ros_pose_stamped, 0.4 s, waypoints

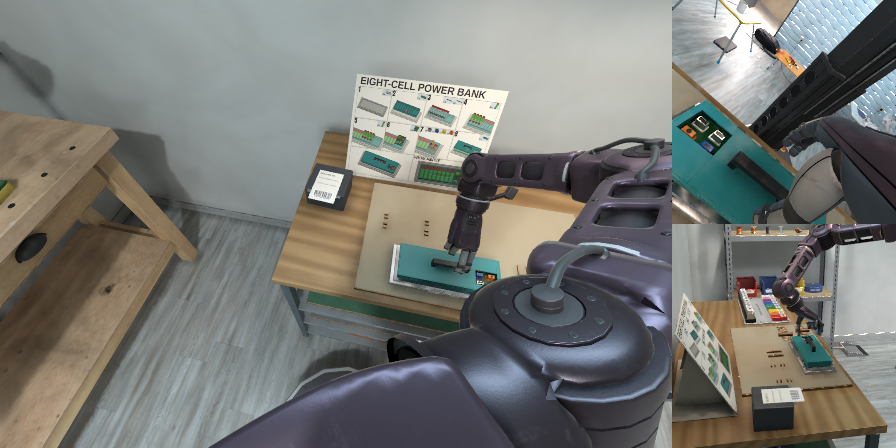R 254 -436 116, 0 0 -100, -77 64 1, 66, tips 13 6 105, 19 86 104, 6 82 105, -9 34 55, -18 33 50. Base. Camera 114 -38 711, 49 -25 -84, -46 -89 0
pose: {position: {x: 0.2542, y: -0.4365, z: 0.1155}, orientation: {x: 0.425, y: -0.905, z: -0.002, w: 0.001}}
gripper: {position: 0.0661}
thumb: {thumb_x: 0.0128, thumb_y: 0.0058, thumb_z: 0.1049}
index: {index_x: 0.0190, index_y: 0.0865, index_z: 0.1037}
middle: {middle_x: 0.0056, middle_y: 0.0825, middle_z: 0.1048}
ring: {ring_x: -0.0087, ring_y: 0.0338, ring_z: 0.0551}
little: {little_x: -0.0183, little_y: 0.0332, little_z: 0.0501}
base: {forward: 0.0000, left: 0.0000, turn_left: 0.000}

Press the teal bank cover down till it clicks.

pose: {position: {x: 0.2166, y: -0.4343, z: 0.1527}, orientation: {x: 0.424, y: -0.906, z: -0.003, w: 0.000}}
gripper: {position: 0.0556}
thumb: {thumb_x: 0.0129, thumb_y: 0.0054, thumb_z: 0.1049}
index: {index_x: 0.0201, index_y: 0.0742, index_z: 0.1050}
middle: {middle_x: 0.0056, middle_y: 0.0734, middle_z: 0.1047}
ring: {ring_x: -0.0088, ring_y: 0.0339, ring_z: 0.0543}
little: {little_x: -0.0175, little_y: 0.0333, little_z: 0.0494}
base: {forward: -0.0002, left: 0.0001, turn_left: 0.000}
